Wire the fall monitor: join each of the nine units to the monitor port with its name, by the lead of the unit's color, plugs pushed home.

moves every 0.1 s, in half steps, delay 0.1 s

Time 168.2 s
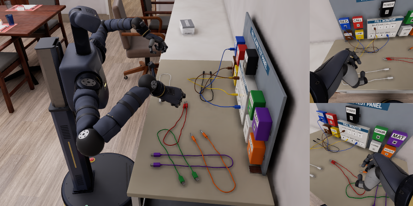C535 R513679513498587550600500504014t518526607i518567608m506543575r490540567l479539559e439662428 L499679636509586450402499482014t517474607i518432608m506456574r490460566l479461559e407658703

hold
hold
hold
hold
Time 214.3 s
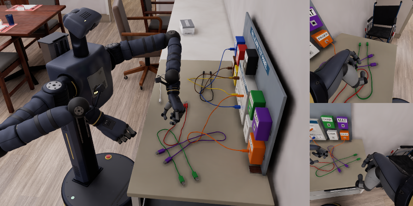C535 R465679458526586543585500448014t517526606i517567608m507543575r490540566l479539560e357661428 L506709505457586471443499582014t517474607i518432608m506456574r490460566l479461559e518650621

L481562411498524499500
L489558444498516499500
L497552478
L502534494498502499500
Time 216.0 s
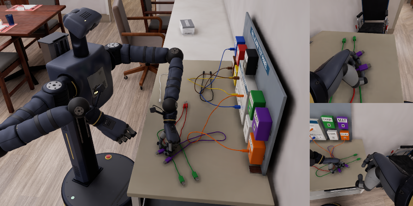C535 R466679458526586543585500448014t517526606i517567608m507543575r490540566l479539560e357661428 L499735488458588477453500588014t517474607i518432608m506456574r490460566l479461559e520664595

L500502500
Lt500496500i500504500
Lt500495500i500505500
Li500505500
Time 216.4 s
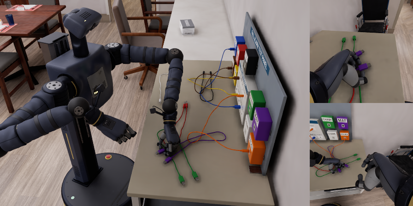C535 R465679458526586543585500448014t517526606i517567608m507543575r490540566l479539560e357661428 L499736488458588477453500588012t518472607i518434608m506456574r490460566l479461559e520665594

Li501505500
Lt500498500i501505500
Lt500498500i501505500
Lt500495497i501507496m500500499
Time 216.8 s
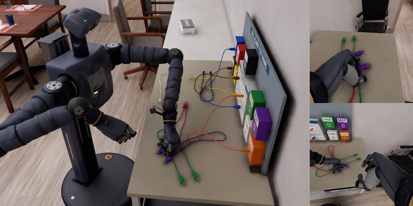C535 R465679458526586543585500448014t517526606i517567608m507543575r490540566l479539560e357661428 L499736488458588477453500588006t518469607i518440609m506456574r490460566l479461559e520665595

Lt502482489i504518487m500500497r500500498l500500498
Lt504471480i506526477r500500497
Lt504471481i507526479m500500497r500500497l501500497
L500498500t502475484i505524483m500500497r500500497l501499497
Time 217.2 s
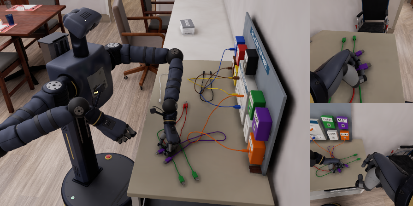C535 R465679458526586543585500448014t517526606i517567608m507543575r490540566l479539560e357661428 L499736488458588477453500588005t519468607i518441608m507456572r490460564l479461558e520665595

L500494500t501479488i504521487m500500497r500500497
L500486500t501483490i504517489m500500497r500500497l500500498
L499478502m500500497r500500497l500500498
L499468502
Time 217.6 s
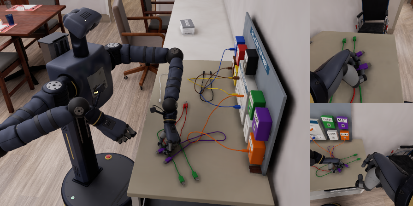C535 R465679458526586543585500448014t517526606i517567608m507543575r490540566l479539560e357661428 L499734488458588477453500588004t519468607i518441609m507456568r490460560l479460555e520664595

L500454500m500500497r500499497l500499498e501466506
Re500500500 L500442500e499456504
L500432500
L499434502m500499498r500499499l500499499
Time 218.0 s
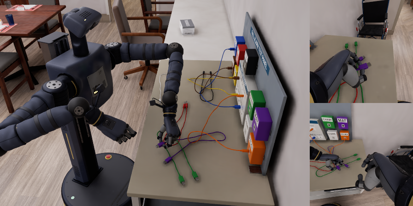C535 R465679458526586543585500448014t517526606i517567608m507543575r490540566l479539560e357660428 L499723488458588477453500588004t519468607i518441609m507456565r490459557l478459552e520657596

L502454501
hold
Lr499499499
L498500499
L498494499
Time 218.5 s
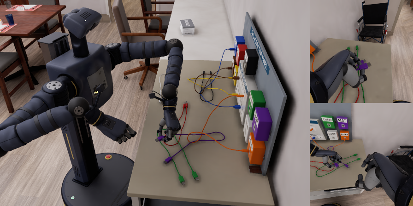C535 R465679458526586543585500448014t517526606i517567608m507543575r490540566l479539560e357661428 L499716488458588477453500588005t519468607i518441609m507455563r490458556l478458551e520653598

L500466500
L500434500500498500500e496462509
L500410500500488500500e490440510
L499396502500476500500e485426514
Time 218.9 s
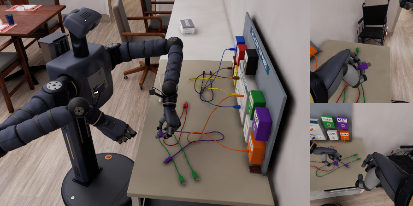C535 R466679458526586543585500448014t517526606i517567608m507543575r490540566l479539560e357661428 L499709488458588477452500588005t519468607i518441609m507455563r490458556l478458551e519649598

L499382504500464500500
L500374510500456500500t501482489i504519487r500499500
L504378528500452500500t501478486i505522484e467416528
L511388548500450500500t502475483i506524481e463420542
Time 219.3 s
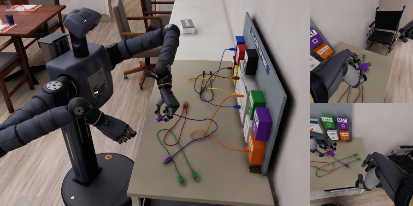C535 R465679458526586543585500448014t517526606i517567608m507543575r490540566l479539560e357661428 L500684489465588467432500573005t519468607i518441609m507455563r490458556l478458551e515632602

L519414579498450499500t503472480i507527478e465440566
L525440604498452499500t503470477i507529475e470460587
L534466618500452500500t504467473i508531471e472478594
L539482622502452501500t504468474e472492594
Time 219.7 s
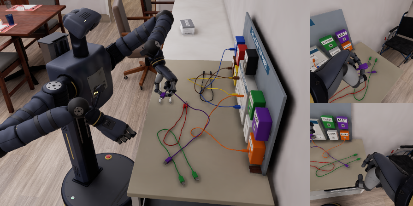C535 R465679458526586543585500448014t517526606i517567608m507543575r490540566l479539560e357661428 L504664504481588456410502543005t519467607i518440609m507455563r490457556l478458551e508619616

L546496619502450501500e474504588
L555504613500450500500e477514580
L567514605501452498500e483522567
L578524596503452500500e489526552
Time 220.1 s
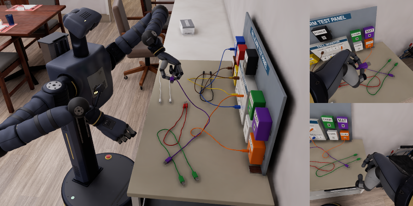C535 R465679458526586543585500448014t517526606i517567608m507543575r490540566l479539560e357661428 L514662529498587451400502508004t519465606i518438609m507455563r490457556l478458551e502619635

L588534586502450501500e498530536
L594538578502450501500e502526524
L598542573503450500500e506524515
L598542573503450500500e508522506
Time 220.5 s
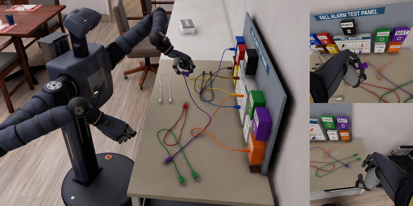C535 R465679458526586543585500448014t517526606i517567608m507543575r490540566l479539560e357661428 L533668549516587453404502472004t519465606i518438609m507455563r490457556l478458551e500625645

L599544571503450500500e511520498
L600550567501450498500e517518488
L597560555501450498500e528524473
L593572542503450500500e539536457
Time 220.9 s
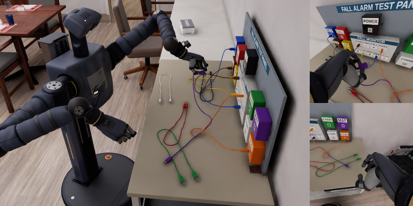C535 R465679458526586543585500448014t517526606i517567608m507543575r490540566l479539560e357661428 L555676564532587463421503439004t519465606i518438609m507455563r490457556l478458551e503629645

L589588524503450500500
L586600509501450498500t503470476i508533470e551546418
L578606496501450498500e552558404
L571608488503452500500
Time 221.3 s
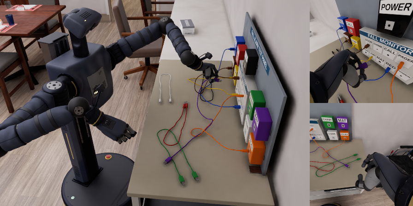C535 R465679458526586543585500448014t517526606i517567608m507543575r490540566l479539560e357661428 L574694571544587478449504414004t519465606i518438609m507455563r490457556l478458551e512637633

L565600486501460498500
L557588487501470498500
L543570492500482500500
L531554496
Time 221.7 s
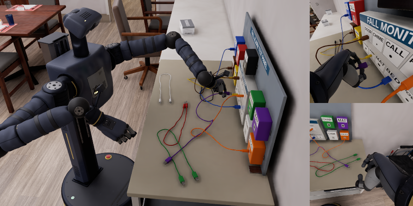C535 R466679458526586543585500448014t517526606i517567608m507543575r490540566l479539560e357661428 L589714569549587493477505403003t519464606i518437608m507455563r490457556l478458551e520651612

L520534497
L511518498t503473478i508534472r500499499l500500499
Lt502476482i507531476m500499498r500499498l500499498
L501504498t501480486i506529480m500499497
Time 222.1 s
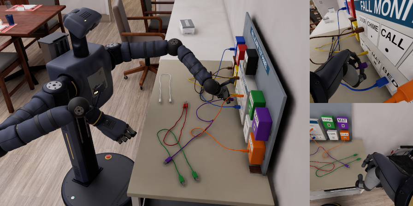C535 R466679458526586543585500448014t517526606i517567608m507543575r490540566l479539560e357661428 L594722569549587494480505402003t519464606i518437608m507455563r490457556l478458551e520656607

Lt501484489i505525484r500499498
Lt500488492i504522487m500500499
Lt500486491i504520488m500500501r500500501
hold
